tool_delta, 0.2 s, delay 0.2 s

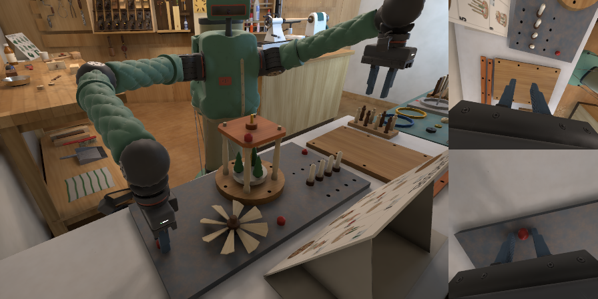R -150 453 379, 0 100 0, -55 0 84, 35. L 431 217 689, 0 100 0, -55 0 83, 31. Camera 1287, -1 50 87, 100 2 0

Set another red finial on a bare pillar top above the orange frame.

R500500500500500500465 L500500500500500500500
